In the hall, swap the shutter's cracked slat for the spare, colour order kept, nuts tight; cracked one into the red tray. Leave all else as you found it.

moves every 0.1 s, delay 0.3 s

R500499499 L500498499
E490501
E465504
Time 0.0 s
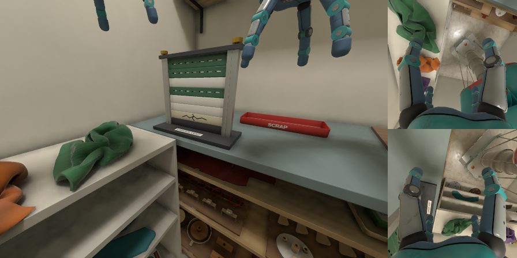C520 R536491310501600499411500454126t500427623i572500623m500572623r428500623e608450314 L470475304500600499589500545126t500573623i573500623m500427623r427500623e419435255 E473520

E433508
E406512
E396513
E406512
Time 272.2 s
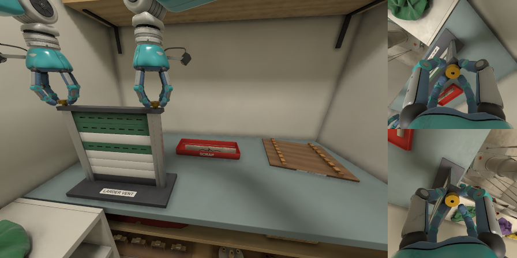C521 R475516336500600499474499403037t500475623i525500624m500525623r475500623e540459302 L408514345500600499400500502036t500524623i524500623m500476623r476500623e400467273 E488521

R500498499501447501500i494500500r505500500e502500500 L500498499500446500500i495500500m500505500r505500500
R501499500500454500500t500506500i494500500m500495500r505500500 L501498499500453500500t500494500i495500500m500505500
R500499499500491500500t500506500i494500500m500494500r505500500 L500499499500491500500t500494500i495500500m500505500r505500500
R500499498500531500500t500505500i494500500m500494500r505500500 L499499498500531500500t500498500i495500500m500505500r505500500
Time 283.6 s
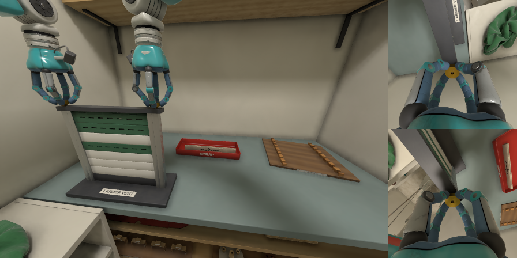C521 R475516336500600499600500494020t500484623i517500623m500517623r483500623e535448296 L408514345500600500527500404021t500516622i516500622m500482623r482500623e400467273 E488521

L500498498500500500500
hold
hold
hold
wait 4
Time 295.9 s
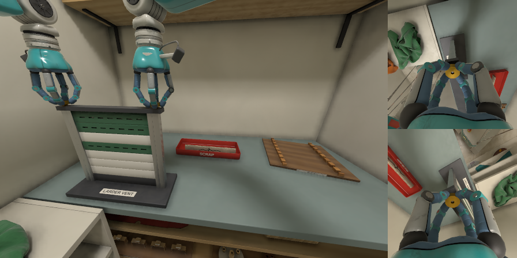C521 R475516336500600499400500492020t500484623i517500622m500517623r484500622e540457302 L407514345500600500464500593020t500516622i516500622m500483623r482500623e400466272 E488521

R500498498500551500500 L501498496499552500500
R500498498500551500500 L501498496499551500500
R500498498499552500500e498495498 L501498496499551500500
R499498498499551499500 L501498496499551500500
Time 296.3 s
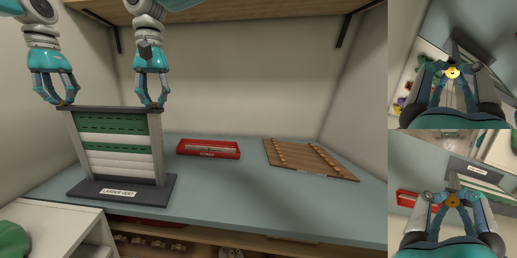C521 R475516336500600499423501564020t500484623i517500622m500517623r484500622e539455301 L408514345500600500539500592020t500516622i516500622m500483623r483500623e400466273 E488521

R499498498499551499500 L501498496499552500500
R500498498500552500500e499495498 L500498496499552500500
R500498498500552500500 L500498496499551500500
R499498498499551500500 L500498496499551499500
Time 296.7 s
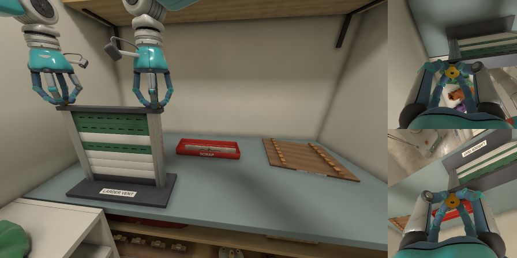C521 R475517336500600499489501599020t500484623i517500622m500517623r483500622e539454300 L408514345499600500592501539020t500516622i516500622m500483623r483500623e400466273 E488521

R499498498499551500500e496494496 L500498497499551499500
R499498498500547499500 L500498497500548500500
R499498498500530499500 L499498497500530500500
L499498497500511500500
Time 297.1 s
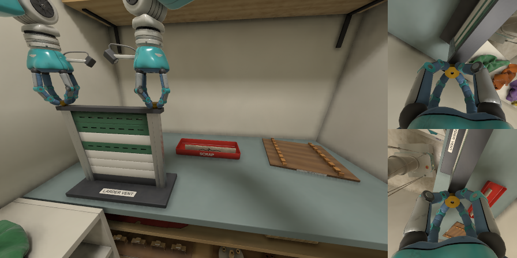C521 R475516336500600499562501578020t500484623i517500622m500517623r483500622e538452299 L408514345500600499593500463020t500515622i516500622m500482623r483500623e400466273 E488521

hold
R499498498500501501500
hold
hold
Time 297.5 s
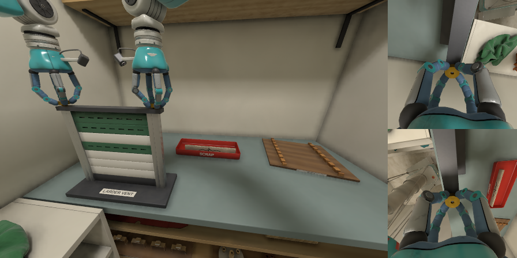C521 R475517336500600499585500552020t500484623i517500622m500517623r483500622e536450298 L408514345500600500574500433020t500516622i516500622m500482623r483500623e399466273 E488521

R499498498500513500500 L499498497499519500500
R499498498500524500500 L500498497499534500500
R499498498500518500500 L500498497500525500500
L499498497500510500500
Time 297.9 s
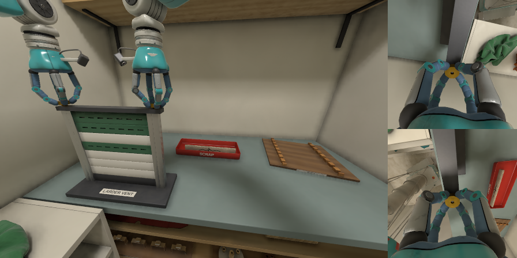C521 R475517336500600499589500546020t500484623i517500622m500517623r483500622e537450298 L408514345500600500566500425020t500516622i516500622m500482623r483500623e399467273 E488521

hold
R499498498500502500500
hold
hold
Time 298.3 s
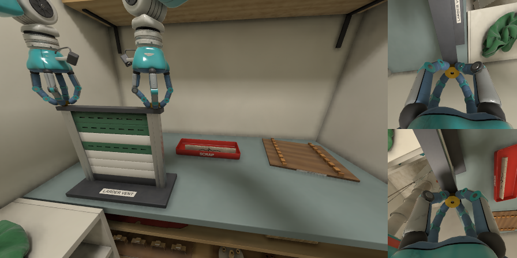C521 R475517336500600499595500532020t500484623i517500622m500517623r483500622e537449298 L408514345500600500549500413020t500516622i516500622m500482623r483500623e399467272 E488521

L500498498500500500500
hold
hold
hold
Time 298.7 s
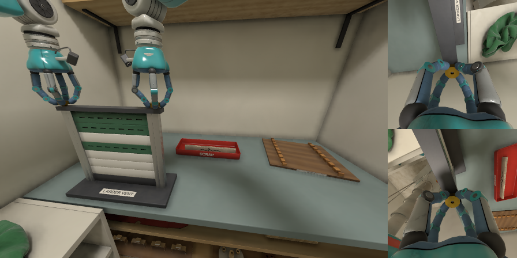C521 R475517336500600499595500531020t500484623i517500622m500517623r483500622e537450298 L408514345500600500549500413020t500516622i516500622m500482623r483500623e399467273 E488521

L500498498500500500500
hold
hold
hold
Rt500521487i472500482m501470480r527500483 Lt500481489i472500481m499530481r529500481
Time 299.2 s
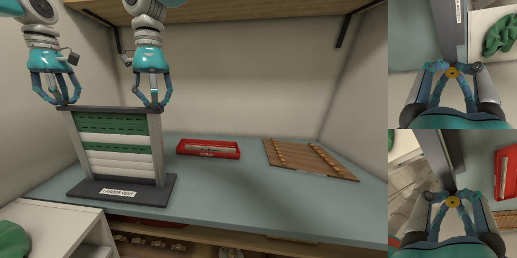C521 R475517336500600500595500531020t500484623i517500622m500517623r483500622e537450298 L408514345500600500550500414020t500516622i516500622m500482623r483500623e399467273 E488521

Rt500511495i485500493m501484492r514500493 L500498498500503500500t500490496i485500493m499516493r515500493
Rt500499500i500500501m500499500r501500500 L500498498500504500500t500501500i500500501m500500501r501500500
Rt500498500i501500500m500501500r499500500 Lt500502500i501500500m500499500r499500500
R500498498t500497500i503500500m500502500r498500500 L499498498500501500500t500503499i503500499m500498499r498500499
R500498498t500497499i503500499m500503499r497500499 Lt500503499i503500499m500497499r497500499
R500497499t500492500i509500499m500509499r491500499 L500497498t500509500i508500499m500492499r491500499
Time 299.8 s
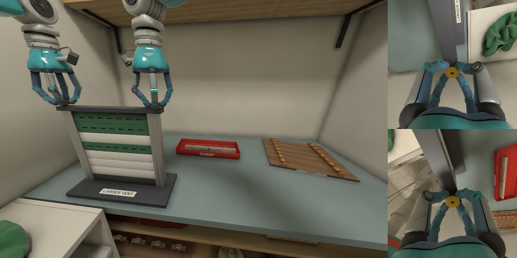C521 R475516336500600500595500531024t500482623i519500624m500519624r481500623e537450298 L408514345500600500548500412024t500517623i518500624m500480625r481500624e399466273 E488521

R500492499t500488500i513500500m500514499r487500500 L500491498t500512501i514500500m500488499r488500500
R501484498i510500501m500511500r490500501 L501484499i511500500m500490500
R502474498m500506500 L501474497m500494500
R502467498i502500500m500501500 L502466495i502500500m500498500
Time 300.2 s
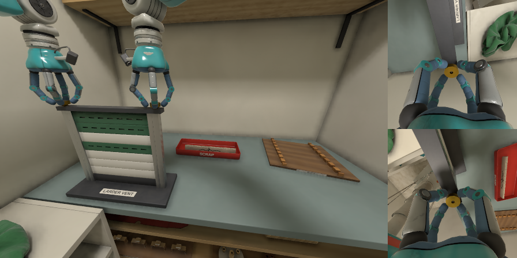C521 R475515336500600499595500530038t500474623i526500623m500526623r475500622e537449298 L408513345500600500548500412038t500525622i525500623m500474623r475500623e399466273 E488521

R502463497r499500500 L502463492t500501500
R502464496 L502465489
R502472497 L502472490
R502481498 L502481493
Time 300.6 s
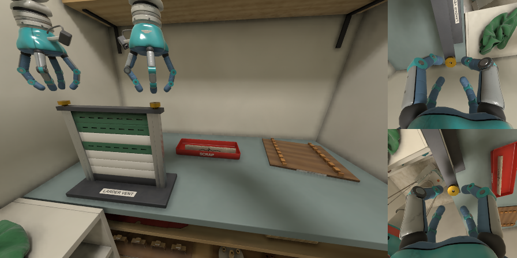C521 R475504335500600499595500530050t500468623i531500623m500532623r469500623e537445297 L408502344500600500548500412049t500531623i532500623m500468623r469500623e400461272 E488521

R501490499 L500490497
R500496499 L500496498
hold
hold
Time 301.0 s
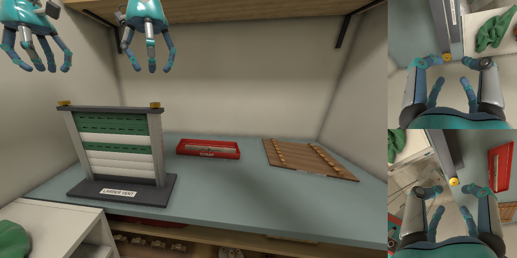C521 R476494335500600500595500530050t500468623i531500623m500532623r469500623e537441295 L409492340500600500548500412050t500531623i532500623m500468623r468500623e399455270 E488521

hold
hold
L501499500
hold
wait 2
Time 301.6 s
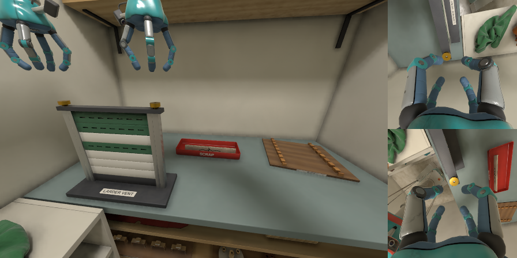C521 R476494335500600499595500530050t500468623i531500623m500532623r469500623e537441295 L409492340500600500548500412050t500531623i532500623m500468623r468500623e399455270 E488521

hold
hold
hold
hold
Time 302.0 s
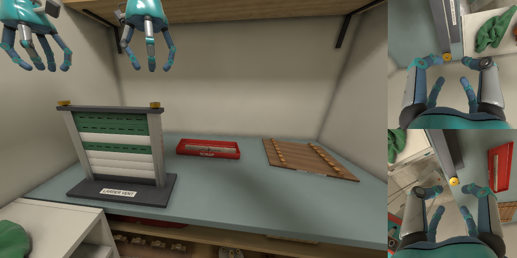C521 R476494335500600499595500530050t500468623i531500623m500532623r469500623e537441295 L409492340500600500548500412050t500531623i532500623m500468623r468500623e399455270 E488521

hold
hold
hold
hold
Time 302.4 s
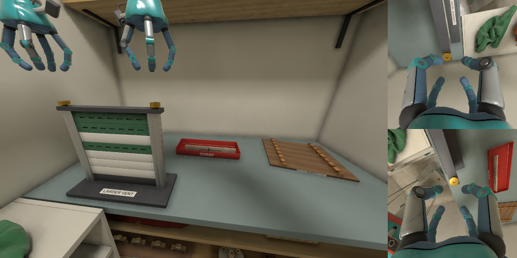C521 R476494335500600499595500530050t500468623i531500623m500532623r469500623e537441295 L409492340500600500548500412050t500531623i532500623m500468623r468500623e399455270 E488521

hold
hold
hold
hold
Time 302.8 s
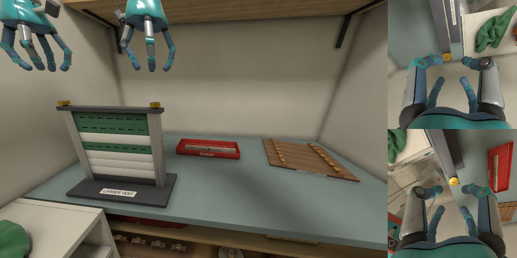C521 R476494335500600499595500530050t500468623i531500623m500532623r469500623e537441295 L409492340500600500548500412050t500531623i532500623m500468623r468500623e399455270 E488521

done
